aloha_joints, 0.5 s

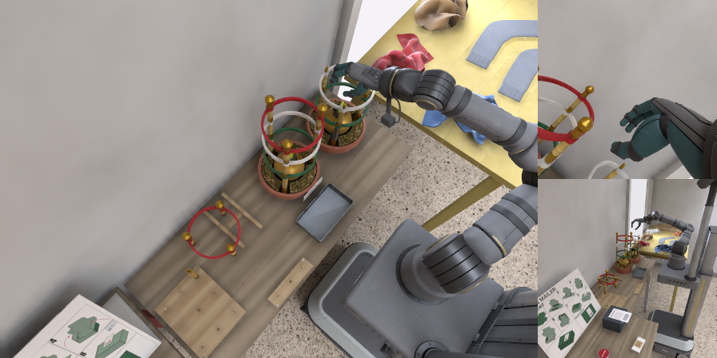R joints 106 73 118 116 -80 44 23, 487 -151 395, 45 5 -89, 89 3 45, 26, tips 13 20 105, 20 59 105, 5 58 105. Torso joints 538. Base. Camera 255 350 1106, 27 -28 -92, -75 -66 -2
[1.850, 1.266, 2.063, 2.025, -1.393, 0.776, 0.393, 0.32, 0.013, 0.020, 0.105, 0.020, 0.059, 0.105, 0.005, 0.058, 0.105, 0.538, 0.000, 0.000, 0.000]

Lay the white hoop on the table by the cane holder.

[1.967, 1.432, 1.927, 1.976, -1.361, 0.855, 0.087, 0.32, 0.013, 0.020, 0.104, 0.020, 0.059, 0.106, 0.005, 0.059, 0.105, 0.538, 0.000, 0.000, 0.000]
